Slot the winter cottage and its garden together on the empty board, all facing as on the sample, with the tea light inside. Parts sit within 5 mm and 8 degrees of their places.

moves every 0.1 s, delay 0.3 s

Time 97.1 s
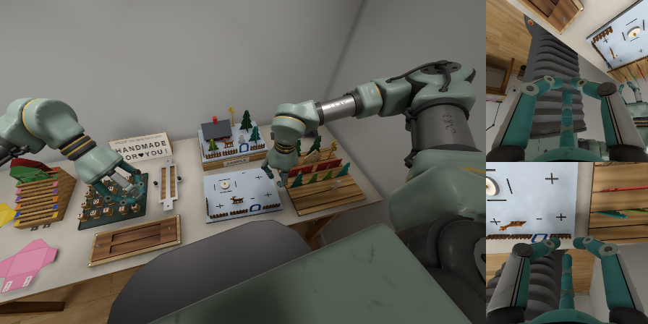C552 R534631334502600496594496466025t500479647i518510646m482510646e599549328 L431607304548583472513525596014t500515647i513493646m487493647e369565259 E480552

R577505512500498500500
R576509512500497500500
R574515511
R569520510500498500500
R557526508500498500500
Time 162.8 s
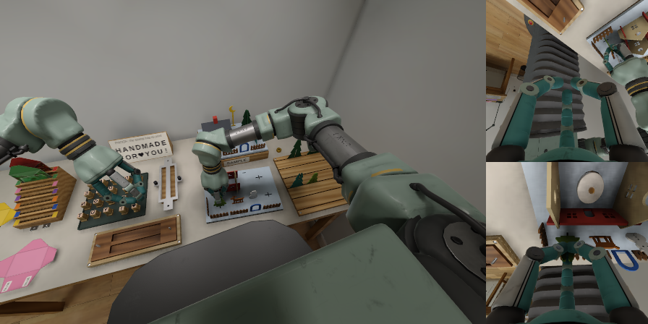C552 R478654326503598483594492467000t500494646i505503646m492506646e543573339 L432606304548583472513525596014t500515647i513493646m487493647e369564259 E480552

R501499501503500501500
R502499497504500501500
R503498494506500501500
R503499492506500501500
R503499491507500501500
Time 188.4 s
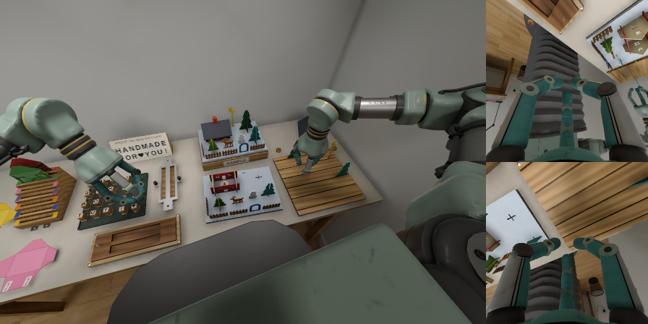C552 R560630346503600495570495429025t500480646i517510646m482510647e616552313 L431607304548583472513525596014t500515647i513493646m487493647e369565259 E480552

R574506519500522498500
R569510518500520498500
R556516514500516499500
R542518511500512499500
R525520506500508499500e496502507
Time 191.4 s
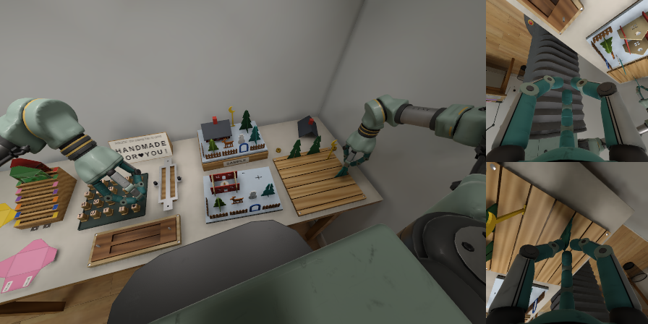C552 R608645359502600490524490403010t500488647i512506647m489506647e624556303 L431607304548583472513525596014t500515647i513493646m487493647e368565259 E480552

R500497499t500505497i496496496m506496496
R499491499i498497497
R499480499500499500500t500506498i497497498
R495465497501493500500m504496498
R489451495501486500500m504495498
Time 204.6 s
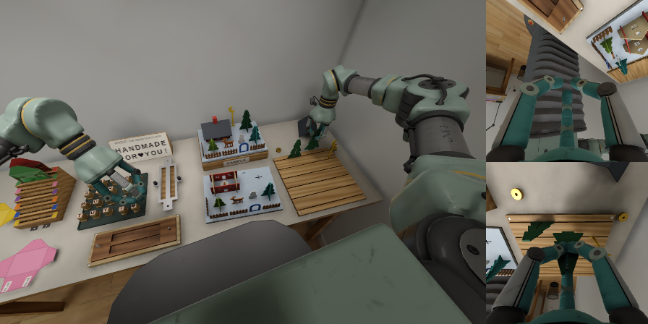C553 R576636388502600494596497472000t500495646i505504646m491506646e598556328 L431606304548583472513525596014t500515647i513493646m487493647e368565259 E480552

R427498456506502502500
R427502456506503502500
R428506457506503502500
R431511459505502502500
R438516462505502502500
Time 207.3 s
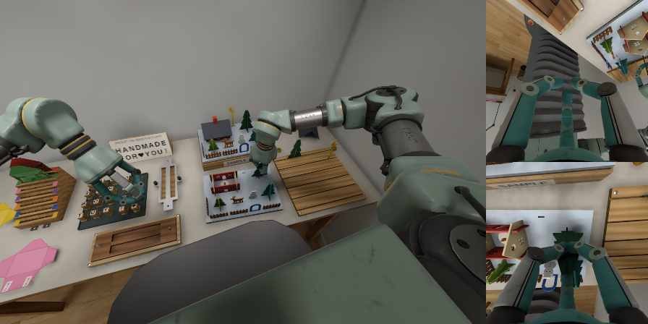C552 R519646355498599511594506466000t500495646i505504646m492506646e585564334 L431607304548583472513525596014t500515647i513493646m487493647e369565259 E480552

R501503499
R501502497
R501501494
R501500492
R502500491
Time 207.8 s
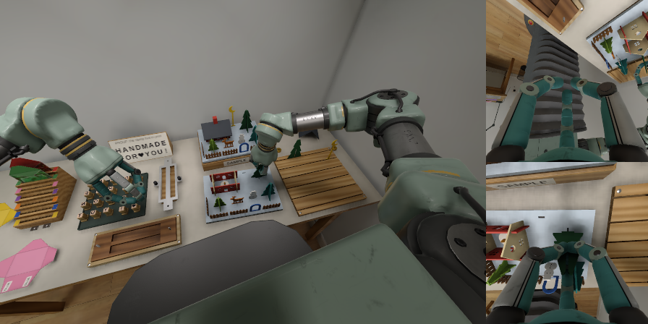C552 R519648355495599511594508466000t500495646i505504646m492506646e586566333 L431607304548583472513525596014t500515647i513493646m487493647e369565259 E480552

R502500492
R501500493499500499500
R501500496498500499500
R500499500496500499500
R500499504496500499500
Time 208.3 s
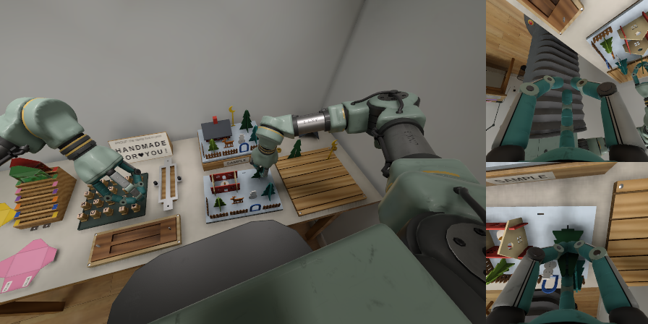C553 R519649353495599511594508466000t500495646i506503646m491506646e587566333 L431607304548583472513525596014t500515647i513493646m487493647e369565259 E480552

R499499506495500499500
R499500506495500499500
R498499507495500499500
R499499507495500499500
R499499507495500499500
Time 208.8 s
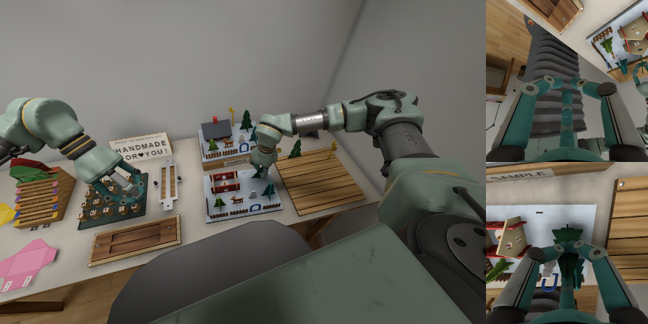C552 R519649353497600507594506466000t500495646i506503646m491506646e586566334 L431607304548583472513525596014t500515647i513493646m487493647e369565259 E480552

R499499506495501500500
R498500505496500500500
R499501504497500500500
Rm527483478
R500500501
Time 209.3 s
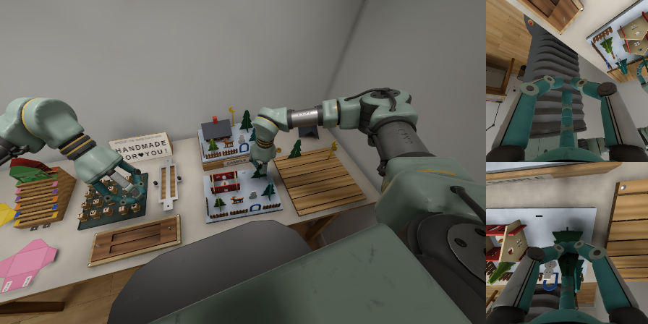C552 R519649356498600500594502465000t500495646i505503646m492506646e583566335 L431607304548583472513525596014t500515647i513493646m487493647e369565259 E480552

hold
R500499499
hold
hold
R501500499t500512494i486492491m515491491
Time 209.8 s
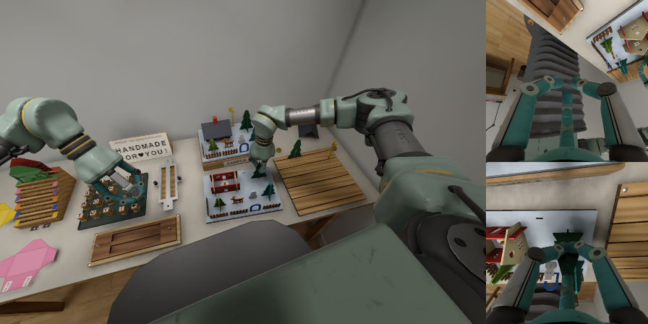C552 R518650358498600497594501465000t500495646i505503646m492506646e581566335 L431607304548583472513525596014t500515647i513493646m487493647e369565259 E480552

Rt500501500i499500500m501500500
Rt500499500i501501500m499501500
Rt500498499i502501499m498501499
Rt500496499i503501499m498501499
R500499499t500491500i507504500m494503500
R500492499t500488500i509505500m490505500
R500483499500501500500i508505501m493503501
R501468500500504500500t500495500m498501500
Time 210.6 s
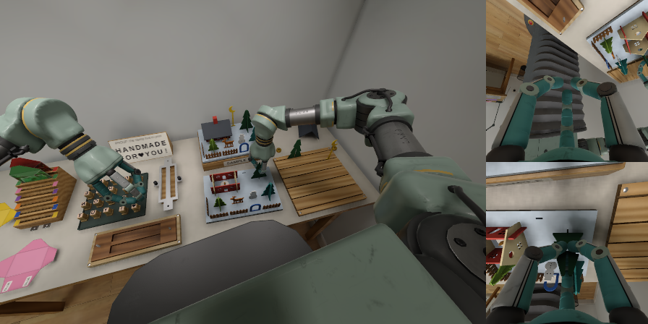C552 R518650358498600497594501465005t500492646i508505646m489507646e581566335 L431607304548583472513525596014t500515647i513493646m487493647e369565259 E480552

R504455501500508499500
R510445505500514499500m501499500
R519441510500519498500
R531444518499524498500
R541451526499527498500
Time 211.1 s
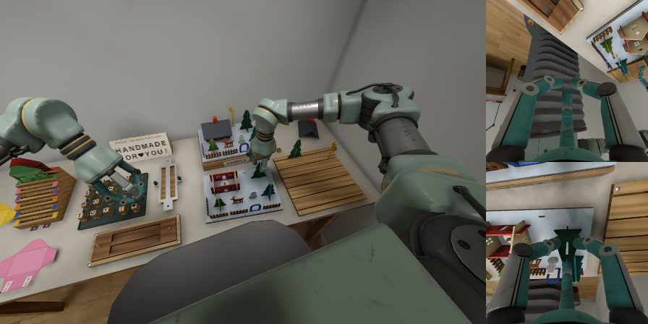C553 R519642358498600497592501462025t500480646i517510646m482511647e583562335 L431607304548583472513525596014t500515647i513493646m487493647e369565259 E480552

R551461532499530498500
R557472536499532498500
R561485538499532497500
R561497539499532497500
R558510537499529497500
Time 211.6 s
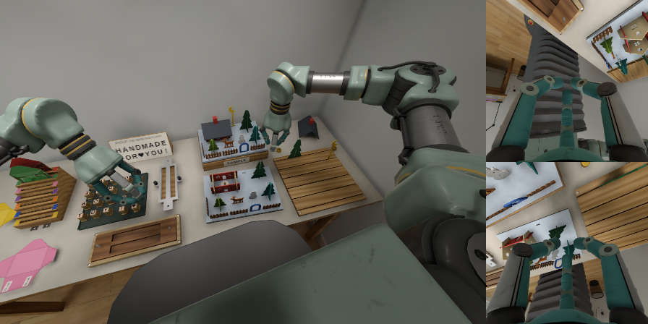C552 R531621366500600497575498434025t500480646i517510647m482510647e592551332 L431607304548583472513525596014t500515647i513493646m487493647e369565259 E480552

R552520533499526498500
R539529524500521498500
R527534516500517499500
R514531508500511499500
R506525503
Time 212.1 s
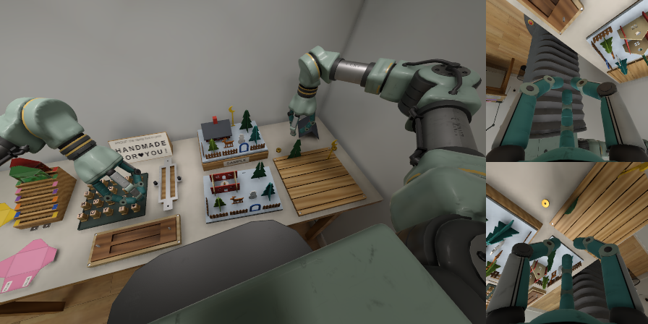C552 R555621382501600495540495408025t500480646i517510647m482510647e597551329 L431607304548583472513525596014t500515647i513493646m487493647e369565259 E480552

R501514500
hold
R499501498
hold
hold
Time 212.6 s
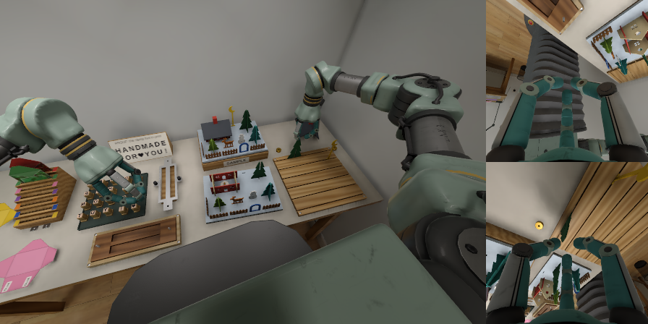C553 R562633386501600494524493403025t500480646i517510647m482510647e596557330 L431607304548583472513525596014t500515647i513493646m487493647e369565259 E480552

hold
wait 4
R499505499499501499500t500504500i496497500m504498500
R498512501497501499500
R498517500t500504501i496497500m504497500
R498517500t500504501i495497500m505497500
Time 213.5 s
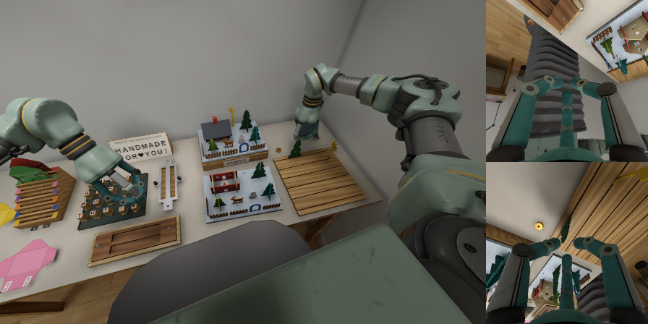C553 R562633386501600494525494403025t500480646i517510647m482510647e596557330 L431607304548583472513525596014t500515647i513493646m487493647e369565259 E480552

R500511498t500504500i495498500
Rt500506500i495498500m505498500
R500500498t500506500i495497500m505497500
Rt500505500i495497500m505497500
Rt500502499i498498499m502499499
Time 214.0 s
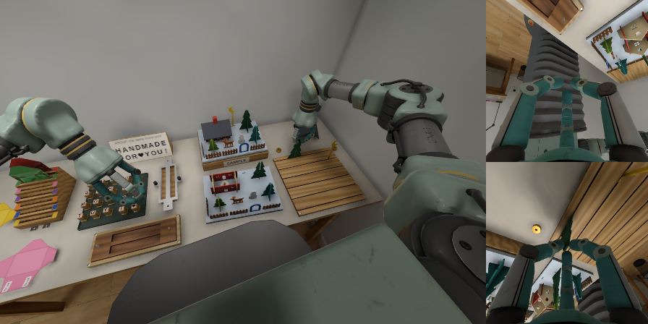C553 R562640386502600491524491403010t500487647i511506647m488506647e592561331 L431607304548583472513525596014t500515647i513493646m487493647e369565258 E480552

R499498499t500505497i495496496m505497496
R500491499i495496496m505496496
R500480498500498500500
R498462497501490500500m503496498
R494447494501480500500i497496498
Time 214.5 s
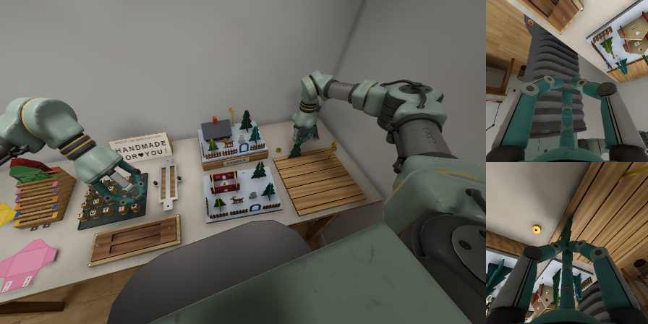C553 R562640387502600491524491403003t500490647i507505647m492505646e592561331 L431607304548583472513525596014t500515647i513493646m487493647e369565259 E480552

R489439490502471500500
R483438486502467501500
R476443482502464501500e502466498
R471449478502464502500e500468498
R466456475502463502500e498474499
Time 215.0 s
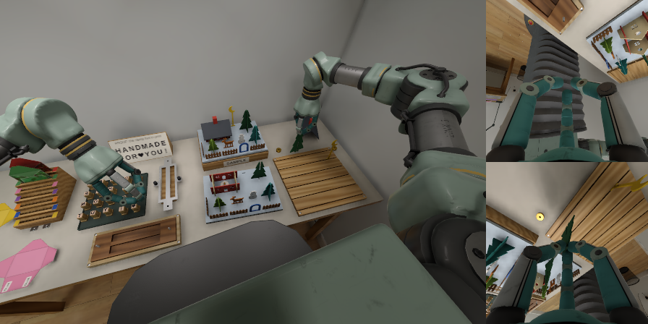C553 R560623385504600493545493411003t500490647i507505646m492505646e595553330 L431607304548583472513525596014t500515647i513493646m487493647e369565259 E480552

R463464472501464502500e495478500
R459471470501463502500e491484503
R456476468501464502500
R453483466501463503500
R451489465500464503500
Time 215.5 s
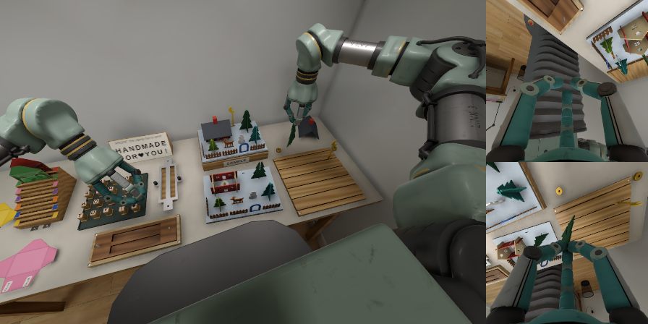C552 R547604376503600498583497445003t500490647i507505646m492505646e597541329 L431607304548583472513525596014t500515647i513493646m487493647e369565259 E480552

R451499464500465503500t500506497i498495498m502496498
R452507465500467503500
R461516471500472503500
R472522479499479502500
R485523488499487501500
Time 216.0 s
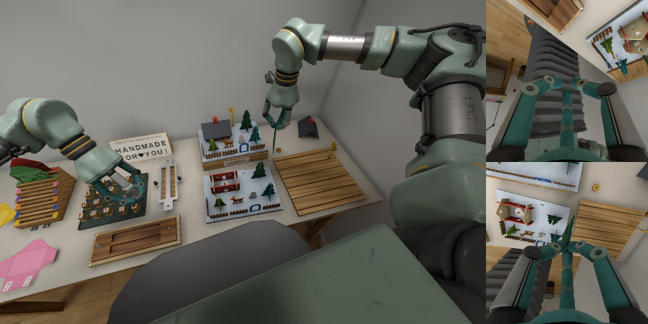C552 R527600363500600500600500493003t500490647i507505646m492505646e592536331 L431607304548583472513525596014t500515647i513493646m487493647e369565259 E480552

R494520494
R499512497
hold
hold
R500499499
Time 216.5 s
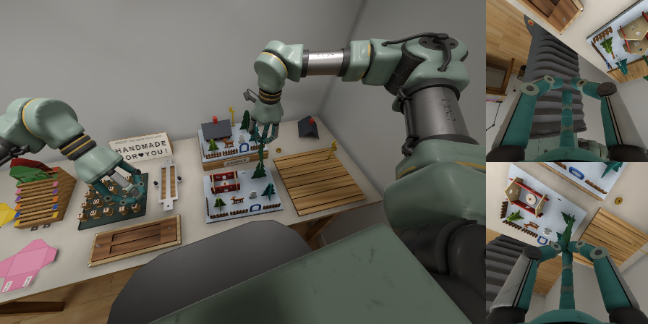C553 R518608356498600499598502518003t500490647i507505646m492505646e586540334 L431607304548583472513525596014t500515647i513493646m487493647e369565259 E480552

hold
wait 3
R501499499m501496499
hold
hold
R501500499501501501500
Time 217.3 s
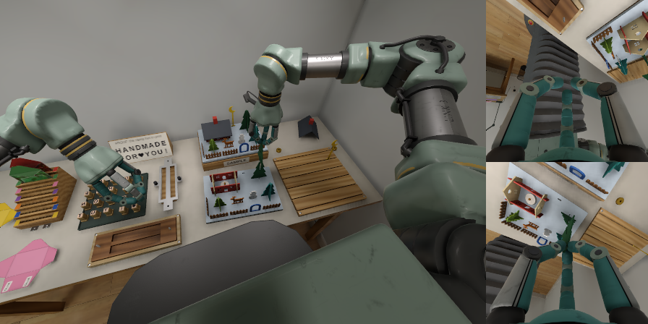C553 R518609356498600499598502518003t500490647i507505646m492505646e586541335 L431607304548583472513525596014t500515647i513493646m487493647e369565259 E480552

R501501499501501502500
R502502499
R502504499
R501505499
R500506498
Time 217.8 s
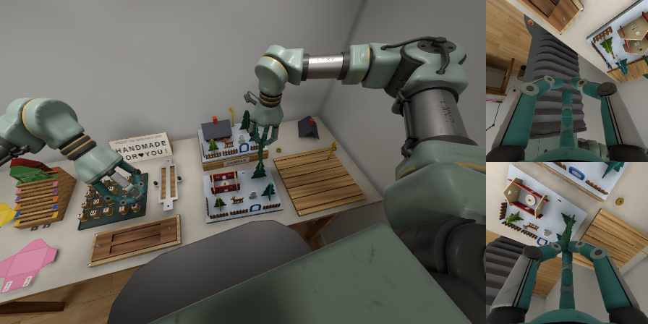C552 R518610357497600500599503517003t500490647i507505646m492505646e586541334 L431607304548583472513525596014t500515647i513493646m487493647e369565259 E480552

R500506498
R500507498
R501508498
R500506499
R501504499
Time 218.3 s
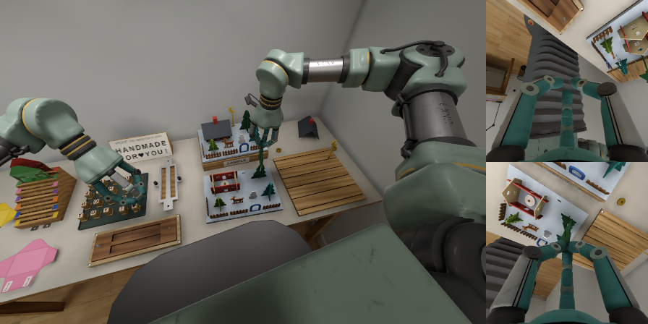C552 R518612357496600500599504517002t500490647i507505646m492505646e587543334 L431607304548583472513525596014t500515647i513493646m487493647e369565259 E480552

hold
hold
R500499499
hold
hold
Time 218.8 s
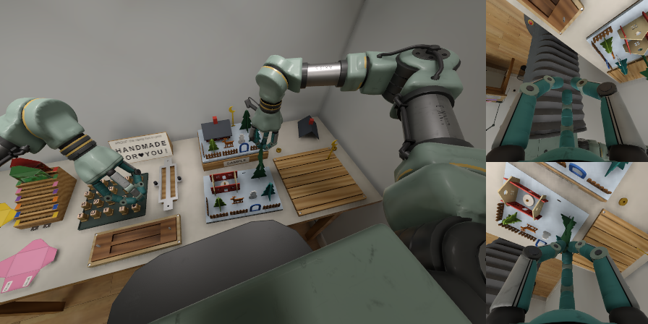C552 R518614356496600500599504517002t500490647i507505646m492505646e587544334 L431607304548583472513525596014t500515647i513493646m487493647e369565259 E480552

hold
R501503498502500501500
R502507498504501502500i499496499
R502513498
R501515498
R501517498501500501500
R501517499
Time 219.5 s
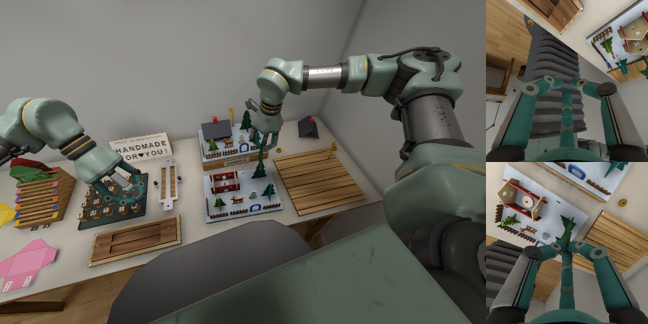C552 R518616356495600503599504516003t500490647i507505646m492505646e588545334 L431607304548583472513525596014t500515647i513493646m487493647e369565259 E480552

R502518499
R502517499
R503517499
R502517499
R502518499
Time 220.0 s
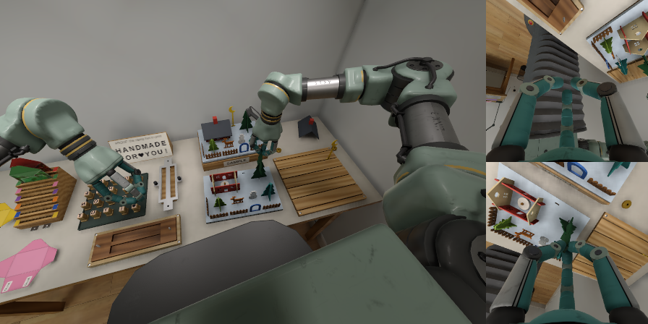C552 R519623356494600504599505516003t500490647i507505646m492505646e588549334 L431607304548583472513525596014t500515647i513493646m487493647e369565259 E480552

R501518499
R500517499
R500515499
R500513499
R500510499
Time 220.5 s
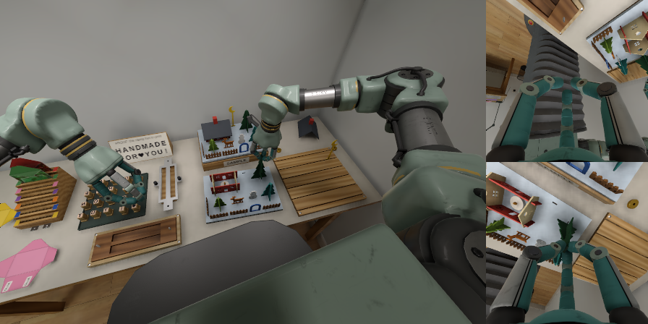C552 R519631356494600504599505516003t500490647i507505646m492505646e588554334 L431607304548583472513525596014t500515647i513493646m487493647e369565259 E480552

R500507499
R500505499t500505498i499497499
Rt500502499i500499499m501499499
Rt500499500i501500500m499500500
Rt500498500i502501500m498501500
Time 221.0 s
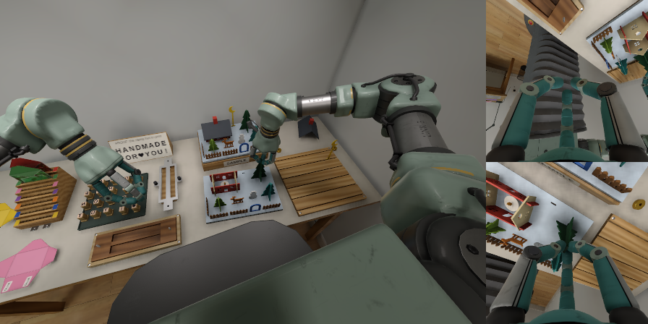C552 R519636356494600504599505516003t500490647i507505646m492505646e588557334 L431607304548583472513525596014t500515647i513493646m487493647e369565259 E480552

Rt500497500i503501500m496501500
Rt500496500i504502500m496502500
Rt500491499i509505500m492504500
Rt500493499
hold
